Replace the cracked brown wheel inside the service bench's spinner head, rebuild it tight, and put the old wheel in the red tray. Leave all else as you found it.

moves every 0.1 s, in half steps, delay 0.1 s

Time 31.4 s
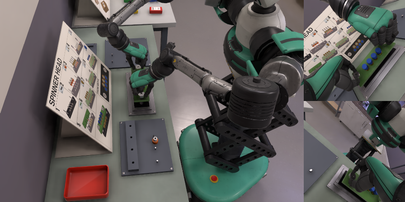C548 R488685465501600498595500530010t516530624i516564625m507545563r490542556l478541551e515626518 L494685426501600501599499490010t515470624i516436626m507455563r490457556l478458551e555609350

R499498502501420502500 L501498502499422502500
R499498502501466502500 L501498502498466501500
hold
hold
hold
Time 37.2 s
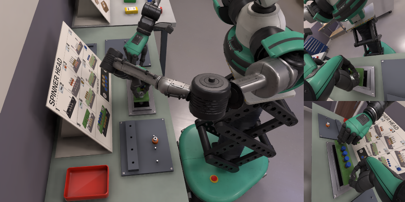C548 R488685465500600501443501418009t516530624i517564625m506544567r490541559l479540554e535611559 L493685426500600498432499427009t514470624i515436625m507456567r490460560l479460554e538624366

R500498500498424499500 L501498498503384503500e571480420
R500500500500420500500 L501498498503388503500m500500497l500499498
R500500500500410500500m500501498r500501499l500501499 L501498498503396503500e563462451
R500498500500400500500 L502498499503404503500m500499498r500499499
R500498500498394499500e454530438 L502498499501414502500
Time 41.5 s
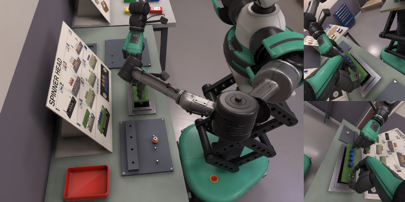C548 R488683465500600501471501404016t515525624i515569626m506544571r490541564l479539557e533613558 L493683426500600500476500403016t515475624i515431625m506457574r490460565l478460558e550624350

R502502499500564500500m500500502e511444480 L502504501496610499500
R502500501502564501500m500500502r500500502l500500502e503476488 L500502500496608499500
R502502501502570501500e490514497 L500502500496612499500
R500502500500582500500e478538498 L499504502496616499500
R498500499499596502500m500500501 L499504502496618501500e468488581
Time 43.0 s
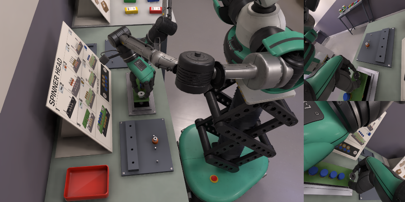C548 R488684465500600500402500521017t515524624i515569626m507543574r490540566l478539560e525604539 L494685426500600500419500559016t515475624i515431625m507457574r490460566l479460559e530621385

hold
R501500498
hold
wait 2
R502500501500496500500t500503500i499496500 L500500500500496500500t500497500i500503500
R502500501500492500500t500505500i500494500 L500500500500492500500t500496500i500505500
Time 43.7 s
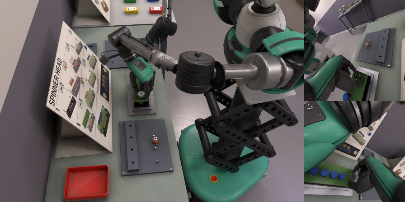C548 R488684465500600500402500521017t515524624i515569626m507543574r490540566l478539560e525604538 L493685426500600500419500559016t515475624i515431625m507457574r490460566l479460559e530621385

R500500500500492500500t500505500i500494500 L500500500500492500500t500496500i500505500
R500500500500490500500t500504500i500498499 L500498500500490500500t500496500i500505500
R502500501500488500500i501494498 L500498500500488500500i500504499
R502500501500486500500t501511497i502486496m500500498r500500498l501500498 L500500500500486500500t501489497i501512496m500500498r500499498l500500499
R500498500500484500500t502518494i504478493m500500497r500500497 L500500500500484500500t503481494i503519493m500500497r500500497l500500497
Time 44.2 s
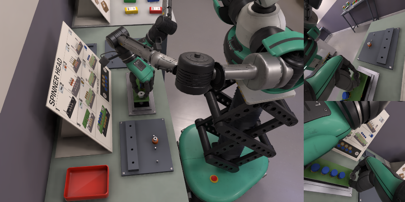C548 R488685465500600500401500514011t515528625i515566626m507543574r490540566l478539560e526604541 L493685426500600500415500553011t515472624i515435626m507457574r490460566l479460559e530622385

R500498500500476500500t502520493i504476492m500500497l501500497 L500500500500476500500t503480493i504521492m500500497e501498498
R501500498498444499500t501520493m500500497r500500497 L500498500501442502500t503479493i504521492m500500497r500500497l501499498
R502500499498410499500m500500497r500500497l500500497 L500498500501406502500m500500497r500500497l501499498e510508463
R502498501500398500500t502521493m500500497 L501500498502388501500m500500497l501499498
R502498501500406500500m500500497r499500497l500500498 L501500498502384499500m500500497r500500497l500500498e525508430
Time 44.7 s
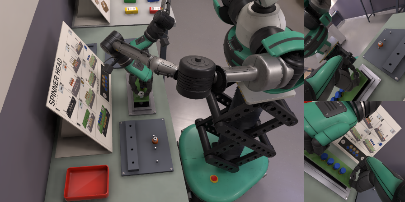C548 R488685465500600500404500472009t515530624i515563626m507544570r491540562l479539556e530607551 L493685426499600499401499512009t514470624i517436625m507457570r490460562l479460555e531623381

R502500501500418500500m500500497l500501498 L501500498502382499500
R502498499498426499500m500500497r500501497l500501498 L501500498502382501500m500500497r500499497l500500498e549494410
R500498500498428499500 L501498498504382501500
R500500500498428499500m500500497r500501498l500501498 L502498499503382503500t504480494m500500497r500499498l500499498e567486410
R500500500500424500500 L501500498503384503500
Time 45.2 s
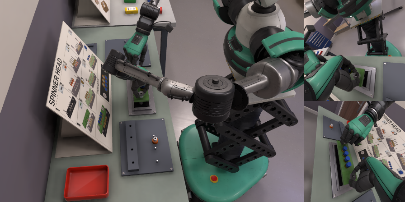C548 R488685465500600500449500414009t515530624i515563626m507544565r490541558l479540553e535612559 L493685426500600499441499419009t514470624i517436625m507456565r490459558l478459552e541623361

R502498501500418500500 L501500498504388501500e569470436
R502500501500410500500t501521493m500501499r500501499l500501499e468544473 L502498499504396501500t505480493m500499499r500499499
R499500502500400500500 L502498499502404501500
R499498502500392500500e452528433 L502500499501414502500
R499498502500386500500 L502500499501422502500i502521493r499499499e526458495
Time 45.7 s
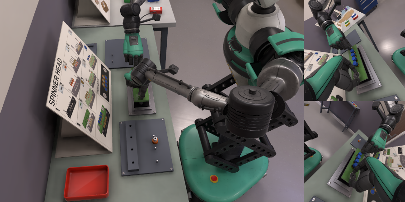C548 R488685465500600500523500403010t515530624i515564626m507545563r490542556l478542551e528623554 L493685426501600499533499406009t515470624i517436625m507456563r490458556l478458551e557615347

R499500502500384500500 L504498501501426502500e516480496
R500500500500384500500 L504500501502428501500e505502495
R500498500502382501500 L502500501501428502500
R500498500502382501500e479494401 L502500501501424502500
R500498500501384502500 L502498501499412502500t502481494i504522492m500499500
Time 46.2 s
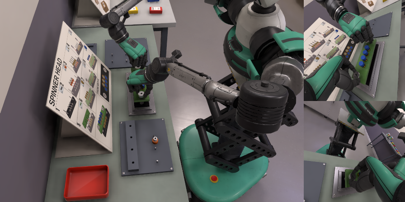C548 R488685465500600499592499461010t515530624i515563626m507545563r490542556l478542551e517627530 L494685426501600500581499442009t517469624i515435626m507456563r489457556l478458551e560609346

R500498500501384502500e493482426 L501498502499400502500
R500498500503382503500e500466440 L501500502501390502500
R500498500503390503500 L501500502501394502500
R500498500503430503500e503478480 L501498502499432502500
R500498500501472502500 L499498502498472499500
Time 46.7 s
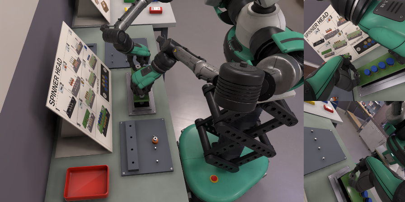C548 R488684465501600499579500561010t515529624i515563626m507545563r490542556l478542551e515622513 L494685426500600501597499524010t516470624i517436626m507455563r489457556l478458551e548606359

hold
hold
hold
R500498500500506500500t500511497i502488497 L501498502499506502500t501490497i500511497
R500498500500518500500t501500500i500499500 L501498502499520502500t500499500i500500501
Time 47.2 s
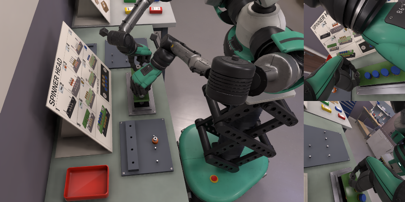C548 R488684465500600500564500576010t516529624i515563626m507545563r490542556l478542551e515621512 L494685426501600500590499544010t515470624i517436625m507455563r489457556l478458551e546606362

R500496500500556500500t500499500i500501500 L500498500498558499500t500501500i500499500e534502457
R500496500499596502500t501498500i500501500e499510529 L500496500498594499500t500502500i501499499
R500496500500616500500i500501500 L501496498498608499500t500502500i501499499
R499494502500620500500t501498500i500502500e506506570 L502494499498604499500t500503500i501498500e554518444
R499496502498622499500t500497500i500503499 L501496498500592500500
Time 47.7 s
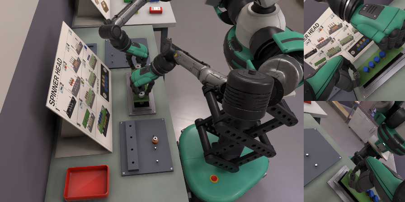C548 R488684465499600500593501537014t515527624i515566626m507545563r490542556l478542551e515623518 L494684426501600500600499497013t516473624i517434626m507455563r489457556l478458551e555608351

R501496502498622499500t500498500e521496599 L500496500500580500500
R501496502498620499500m500500501 L500496500500574500500i499499500m500501505r500502503l500500502
R501496502498620499500m500499505r500498503l500499501e541486604 L500496500500574500500i498499500m500501506r500502506l500501503
R502498501498620499500t499500500m500499506r500498506l501498505 L498498499501576498500m500500506r500501505l501503504
R502498501498618501500m499500506r500499505l500498504e553472587 L498498499501580498500m499500506l501502505
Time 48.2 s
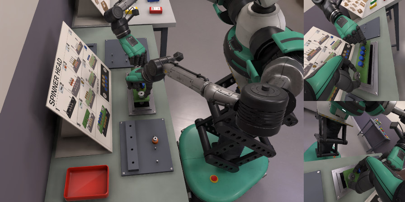C548 R488683465500600501576501435017t516525624i515569625m507545563r490542556l478542551e521622542 L494683426500600499569499428017t515475624i517432626m507455566r490459558l478459552e560612345

R502500501498610501500m499500506r500500503l501498506 L500500500501590498500m499500502r500500502l500500503
R502500499498602501500m500500502r500500502e546452545 L500500500501600498500m500500502r500500502l500500503
R502500499498592501500i500499500m500500502r500500502l501500504 L500502500501610498500m500500502
R501498498498582501500m500500502r500500502l500500502e529424499 L500500500500614500500m500500502r500500502e432526562
R502500499498570501500r500500502 L500500500498610499500r500500502l501500501
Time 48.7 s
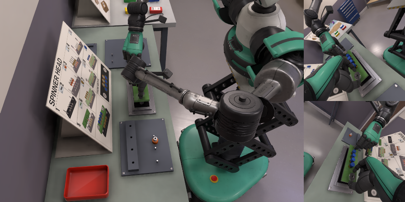C548 R488683465500600501479501402017t515525624i515570625m506544571r490540563l479539558e533611557 L494683426500600500486500401017t515475624i515431626m506456572r490459563l478461558e550623350

R502500501500564500500m500500502r500500502e515432473 L502500501498606499500m500501501e439504581
R504502501502562501500e505466481 L502502501496604499500r500500502
R502502499502564501500e494500492 L499502502496604499500
R501502498500572500500e482530499 L500506500496606499500
R498500499499588502500e470530482 L498504499496612501500
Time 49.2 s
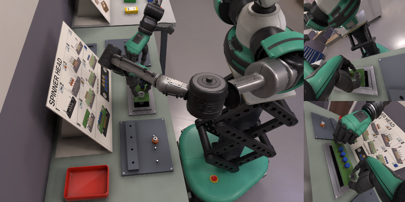C548 R489684465501600501427501431017t515525624i515569625m506543574r490540566l479539560e536599553 L494683426500600501410500456016t515475624i515431626m506457574r490459566l479461559e535626370

R498502501499604502500 L500504500495618503500e477476570
R501502498499614502500 L501504498495620503500e487464557
R501502498500602500500 L501502496496602501500
R502502499502558501500 L499500498496558501500
hold
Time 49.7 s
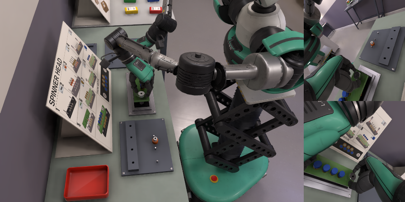C548 R488684465500600499401500513017t515525624i515569625m506543574r490540566l479539560e527601540 L494685426501600502414500552016t515475624i515431626m506457574r490459566l479461559e530621385

hold
L500498500498500501500
hold
hold
hold
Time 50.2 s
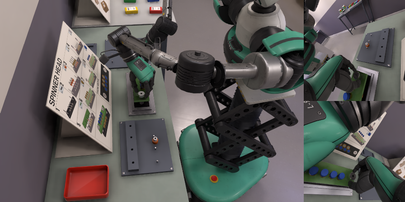C548 R488684465500600500402500521017t515525624i515569625m506543574r490540566l479539560e526601537 L493684426500600500419500559016t515475624i515431626m506457574r490459566l479461559e530621385

hold
R500500500500496500500t500505500i500496500 L502500501500496500500t500496500i500506500
R500500500500490500500i500495500 L502500501500490500500
R500500500500486500500t500505500i500495500 L500500500500486500500t500496500i500507499
R500498500500486500500t500501500i500498500 L500500500500484500500t500499500i500504499
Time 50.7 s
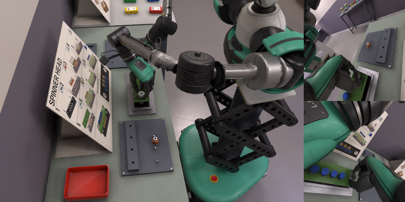C548 R488684465500600500401500516012t515528625i515567626m506543574r490540566l479539560e526601538 L493685426500600500416500555012t515473624i515434626m506457574r490459566l479461559e530621385

R500500500500484500500t500509498i501491498m500500499r500500499l500500499 L500500500500482500500t500492498i501511497m500500499r500500499l500500499
R500500500500476500500t501516495i502483495m500500497r500500497l501500497 L500500500500476500500t501484495i503518494m500500497r500500497l500500497e501500496
R500500500500442500500t502521493i504479492e523504547 L500500500502442501500t502479493i504523492l501500497
R502498501501408498500m500500497r500500497l501501497 L500500500502406501500m500500497r500500497
R502498501498398499500t501522493i503479493m500500497r500500497l501500497e534538582 L500500500502388501500m500500497r500500497l501499498e514512446
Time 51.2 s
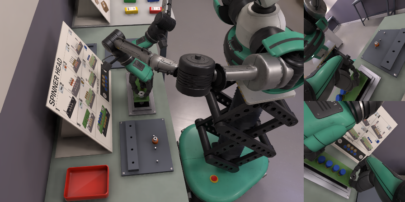C548 R488685465500600501400500491009t515530624i515564625m507544571r490540563l479539557e529602544 L493685426500600500405500532009t514471624i516436626m506457571r490460564l479461557e530622384

R500498500498404499500m500500497l500500498 L498500499502384501500t504480494m500500497l501500498
R500498500498416499500m500500497r500500497l500500498 L500500500502382501500t505480494m500500497r500500497l500500498e536498419
R500498500498426499500 L501500498504382501500m500500497l500500498
R500498500498430499500t501521493i504479492m500500497r499501497l500501498 L501500498504382501500m500500497r500499497l500500498e558490408
R498500499498428499500 L501500498504384501500
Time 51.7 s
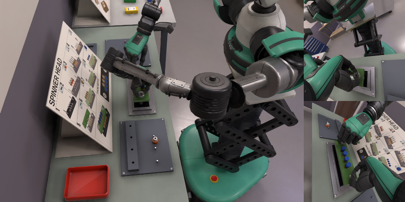C548 R488684465500600501443501418009t516530624i515564626m507544567r491540559l479539554e535609558 L494685426500600499432499427009t513471624i517437626m506457566r490460560l479460554e538623366

R498498499499424502500m500500497l500501498 L501500498502386501500t506480493m500499498r500499498l500499498e571480422
R500498500499418502500 L501500498501388502500
R500500500500408500500m500501498r500501499l500501499 L501500498503394503500t507480493m500499498r500499498e560462452
R500500500501400498500 L501500498503404503500
R500498500500394500500e451534435 L502500499501414502500m500499499r500499499l500499499
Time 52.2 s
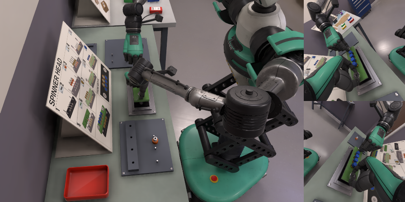C548 R488685465500600501513501401009t516530624i516564625m507544563r490541557l478541551e530620557 L493685426501600499525499403009t515470624i517436626m506456563r490458557l478459551e554617348

R500498500500390500500r500502499 L502500499501424502500e526456497
R500498500500386500500 L504500499501430502500e518476496
R500498500500384500500 L504500499500430500500e504496499
R501498498502384501500e468496396 L504500499500428500500
R500498500502382501500e477488399 L504500501499424502500
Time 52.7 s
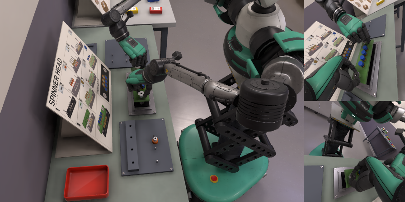C548 R488684465500600499591499459009t516530624i516564625m507545563r490543556l478541551e519627536 L494685426502600500580499440010t517470624i517436626m506455563r490458556l478458550e560609346

R502498501501382502500 L504500501499414504500
R502498501503382503500e492486423 L502500501499402502500
R500498500503382503500 L502500501501392502500
R500498500503388503500e501478459 L501500502499392502500
R500498500504426501500 L501498502499426502500
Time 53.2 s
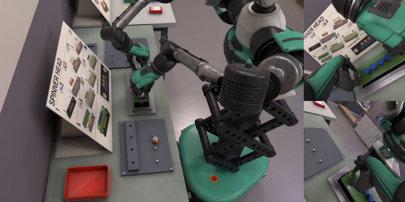C548 R488684465501600499581500559009t516530624i516564625m507545563r490543556l478541551e515624515 L494685426500600501598499522010t517470624i517436626m506455563r490458556l478458550e552605355

R500498500504468501500 L501498502498468501500
hold
R500498500
R500498500499500502500
hold
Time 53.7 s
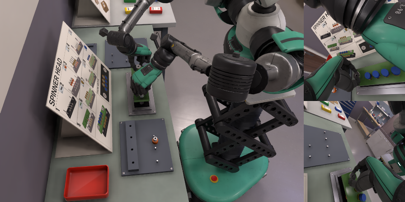C548 R488684465501600500564499576009t516530624i516564625m507545563r490543556l478541551e515622513 L494685426500600500590500544010t517470624i517436626m506455563r490458556l478458550e546604363

hold
Rt500520493i502485495
Rt499509498i501494499m499498509
Rt498489502i500516503m498504536r500499502l500500501
Rt499471502i503532501m497534557r500497506l501499503
Rt498463500i505531500m502559550r500499506l501497504
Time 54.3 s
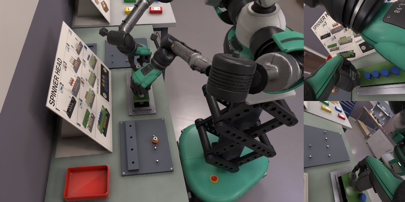C548 R488684465500600500564500576017t515526626i517574628m503542587r490543557l478541552e515622513 L494685426500600500590500544010t517470624i517437626m506455563r490458556l478458550e546604363

Rt501471497i504518498m504553525r500499504l500499504
Rt500483496i503512497m500527505r500500502l500499503
Ri503508498m500513500r500500502
Rt500496499r500500502l500500502
Rr500500502 Lt503483495i501517494r500499500
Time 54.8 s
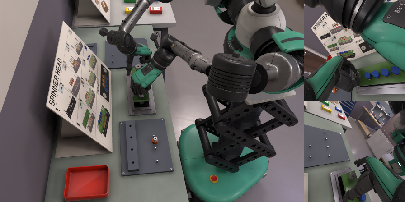C548 R488684465500600500564500576096t515489623i523604625m507603626r490541563l478539557e515622513 L494685426500600500590500544010t517470624i517436626m506455563r490458556l478458550e546604363

Rm500502499r500500502l501500502 Lt503485496i501515495m500501502
Lt502500501i500497501m500504515r500500501l500500501
Rr500499501 Lt499522503i502480502m498486548r500502504
Rl500500501 Lt499533501i505467501m497453558r500501503l501502505
Lt498536498i505470499m498441543r500501505l501502507
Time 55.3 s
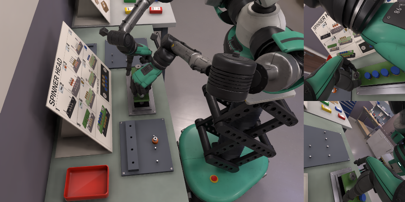C548 R488684465500600500564500576096t515488623i524604625m507606625r490541566l479539559e515622513 L494685426500600500590500544028t517482627i517424628m505454598r490458558l478459552e546604363

Li505481497m502457514l500501504
Lt499511497i503489497m503480500l500500502
Li502493498m502489499r500500502l500500502
hold
R500500500500502500500t500501500i500499500m500498500 Lt500496501i500503501m500502500r500501503l501501502
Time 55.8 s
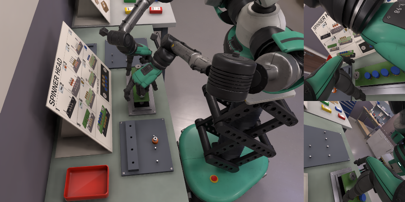C548 R488684465500600500564500576096t515488623i524604625m507606625r490540566l479539560e515622513 L494685426500600500590500544096t515511623i523395624m506395625r490459563l478461558e546604363

R500500500500518500500t500506501i500493500m500493500 L500502500500510500500t500489501i500509501m500511500
R500502500500540500500t500511501i500489500m500487500 L500502500500522500500t500484501i500511501m500513500
R500496500500570500500t500515501m500487500e501506519 L502502501500528500500t500487500i500511499m500513500
R499488502500596500500t500513500i500491499m500487500 L500500500500530500500t500488500i500510499m500512500
R499480502500612500500t500512500i500488500m500488500 L500500500500530500500t500487500i500511500m500512500
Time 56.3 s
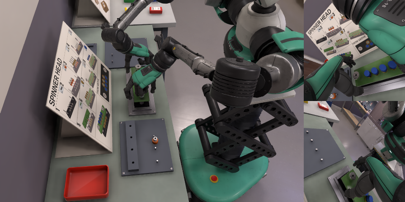C548 R488684465500600500588500548076t515502624i524592625m506593625r490540566l479539560e515624514 L494685426500600500596500529071t515495624i523409625m506410625r490460566l479461559e548605360

R501478502498616499500t500513500i500487500m500488500e509498575 L500498500500530500500t500486500i500513500m500512500e520500478
R501478502498616499500t500513500i500487500m500488500e517488590 L502498501500530500500t500488500i500513500m500512500
R501480502498616499500t500511500i500488500m500488500e526486598 L502498501500530500500t500490500i500512500m500512500
R502488501498618499500t500509500i500489500m500488500e533492602 L502500501500530500500t500495500m500507500
R502494501498618499500t500508500i500495500m500495500e543488603 L500498500500530500500t500496499i500502500m500502499
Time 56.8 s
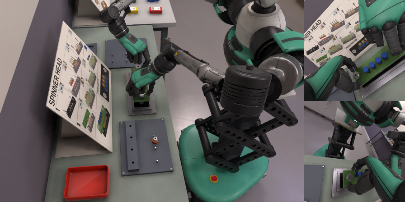C548 R488679465500600501585501448038t515520624i524572625m506573625r490540566l479539560e518623533 L494685426500600500600500502034t515477624i523428625m506429625r490460566l479461559e552606354

R502498501498616499500t500503500i500496500m500496500 L500500500500530500500t499500500i500502500m500502500
R502498501498612501500t500503500m500498500e553476582 L501498498500530500500t500500499i500501500m500501500
R502496499498606501500t500502500 L501498498500530500500t501493498i500505499m500504499r500500499l500499499
R502496499498598501500t499500500 L500498500500528500500t500498500i500502500m500502500r500500501l500499500
R502498499498588501500t500501500e537448524 L500500500500528500500t500497500i500502500m500502500r499500500
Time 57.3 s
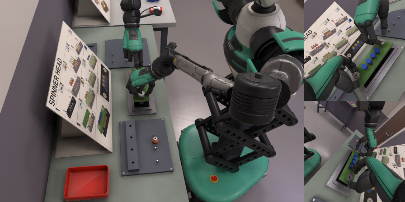C548 R488679465500600501510501401027t515525624i524567625m506567625r490540566l479539560e530617555 L494685426500600500597500477028t515474623i523431625m506432625r490460565l479461559e557607349

R502500499499578502500 L501500498500530500500t501491498i500504499m500504499r500499498l500500498
R502500501500572500500e519454499 L499500498500530500500t502481495i499510498m500509497r500500497
R502504499500570500500e508482500 L498500499500530500500r500500497
R500510500500572500500e496494493 L498498501500530500500i499508498m499508497r500500497l501499498e509518488
R498516499500576500500e487492480 L499500502500530500500t500486496i499507498m499507498r500500497l501499498
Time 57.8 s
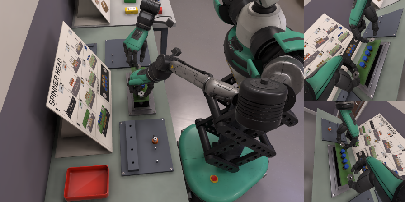C548 R488680465501600500437501422026t515526625i524566625m506567625r490540566l479539560e536607558 L494685426500600500586500449019t517469623i523435625m506436624r490460563l479461557e559609347

R499516498501586502500e473504470 L500500500500530500500t499491498i500504499m500504499r500500497l501499498
R501516498501596502500 L500500500500530500500t499494499i500502500m501501500r500500497l500500498
R500516500500608500500 L500500500500530500500t498497499i500501500l500500498
R500512500500612500500e452488409 L500500500500530500500t498498499i499500500m501500500r500499498l500500498
R500508500502582501500e465490422 L498500499500522500500t498499500l500499499
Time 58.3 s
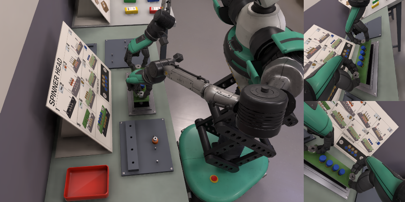C548 R488684465501600499400501496026t515526625i524566625m506567625r490540566l479539560e529607549 L494685426500600500569500428020t516471624i524435625m506436625r490460559l479460553e560612345

R502504499504538501500 L500500500t499499500i500499500m500499500r499499501
R502502501502510501500 Lt499500500l500500502
R501500502 Lt500499500i500501500m499500501r500500503
Li500501500m500501500r500500503l501501503
Lt501499500
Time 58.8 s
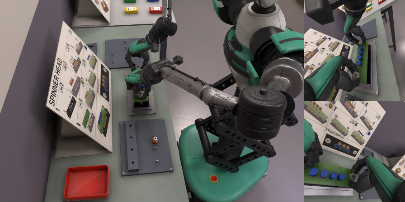C548 R488685465500600500403500523026t515526625i524566625m506567625r490540566l479539560e525606539 L494685426500600500564500423022t514472624i523435625m506435625r490459560l478459554e560614344

Lr500500502
Lm500501500l500501501
Lr500501501
Ll500500501
Lr500500501
L501502498
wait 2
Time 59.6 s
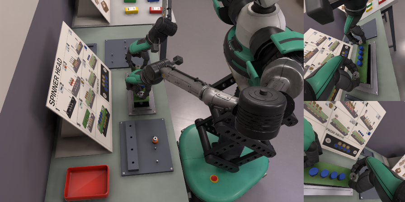C548 R488685465500600500403500523026t515526625i524566625m506567625r490540566l479539560e525606539 L494685426500600500564500423022t515472624i523435625m507435625r490459563l479460557e560614344

R500498500500496500500t500502500i500499500m500499500 L500500500498498499500
R500498500500492500500t500505500i500495500m500495500 L500500500498494499500t500496499i500502499m500502499
R500500500500490500500t500505500 L501500498500490500500t501492498i500505499m500504498r500500498l500500498
R500500500500490500500t500501500i500495500m500495500 L501500498502490501500t501491498m500505498r500500497
R500500500500490500500t500503499i500499500m500499500 L500498500500488500500i499505499l501499498
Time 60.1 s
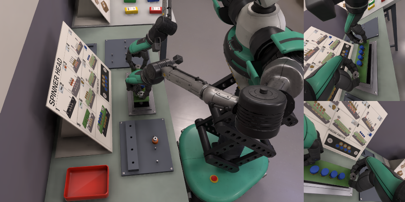C548 R488684465500600500402500517021t515528625i524563626m506564625r490540566l479539560e525606540 L494685426500600500568500427019t515470624i524435625m507436625r490459563l478460556e560613345

R502500501500488500500t500509498i499498499m500497499r500500499l500500499 L500498500500486500500t501492498m499505499r500500497l501499498
R502500501500484500500t501515496i499495498m500495498r500500497l500500497 L500500500500484500500t501491498i499505499l501499498
R500500500500478500500t501517495i499493498m499493497l501500497 L502500499500478500500i499506499m499505499r500499497l500500498
R500500500500458500500r500500497 L502500499500456500500t501490497m500505498r500499497l500500498e496508501
R500500500500440500500t500515496i499492498r500500497l501501497e526506550 L500500500500432500500i499507498m500506498l500500498e483526502
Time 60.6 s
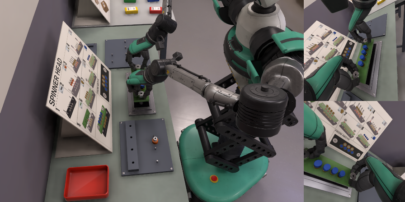C548 R488685465500600500400500501018t516530624i524563625m506563625r490540563l479539557e526606543 L494685426501600500579500439018t515469624i524435626m506436625r490459558l479459553e560612345

R500500500500426500500m500493497 L500500500502416501500t502489497i499508498r500499498l500499498
R500500500501414498500r500500497l500500498 L500500500502404501500m500507498
R502500501501410498500t499515496r500500497l500500498e529514547 L500498500502402501500t501488497r499499499e446486554
R501500502498416499500 L499498502502408501500m500505498
R500500500498424499500 L500498500500414500500
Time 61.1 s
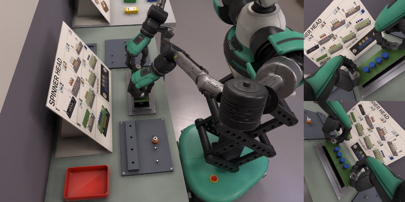C548 R488685465500600501424501435018t515530624i524562626m506564625r490540559l479540553e533609556 L494685426500600501599500514018t515470624i524436625m506438625r490458556l478458551e552614351

R500500500498428499500t500514496m500492497r500501498l500501498e502536517 L500500500500418500500e449492567
R500500500498426499500e494562515 L500500500500418500500e454484571
R500500500498424499500e486576507 L500498500500428500500
R499500502498416499500r499502499l500501499 L500494500501458498500
R500500500498420499500 L500492500
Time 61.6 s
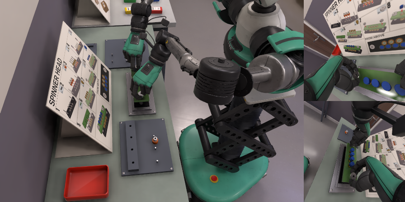C548 R488685465500600501481501402018t514530625i524562626m506564625r491541557l478541551e533621560 L494685426500600500567500574018t514470624i524437625m506437625r490457556l478458551e540611367

R501494498500450500500 L501488498
R501492498500482500500 L501486498
R502488501
R502490501 Lt503487497i499506498m500505499
Lt501495499i500501500
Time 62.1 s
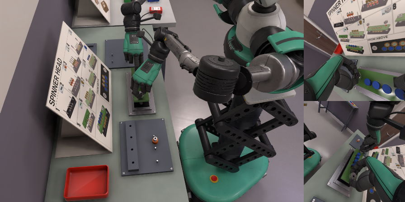C548 R488683465500600500512500401018t514530625i524562626m506563625r490542556l478542551e530626557 L494683426500600501566500575009t515463623i523441624m506439625r490457556l478458551e540611368

Lt501496499m500504499
Rt503515495r500501500 Lt501495498m500505498
Lt501493498i499502500
Lt501492497i499502499
Lm500505498
hold
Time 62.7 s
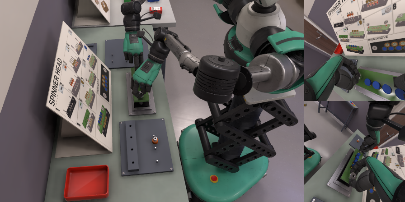C548 R488683465500600500511500401018t515530624i524562626m506563625r490543556l478542551e530626557 L494683425500600501566500575008t515464623i523442625m506439625r490457556l478458551e540611368

hold
R500500500500504500500 L501496502500504500500t501493498
R500500500500508500500 L501492502500508500500t500498499i500499500m500502499r500501502l500501501
R500498500500510500500t501514496i498492497 L499492502500510500500t500505501i501495501m500497500r500502507l501501503
R501498502500518500500 L500496500498518499500t499512503i501492502m500493501r500501506l501502508
R499500502500544500500 L500500500498548499500t499511502i501493501r500501504e524496465
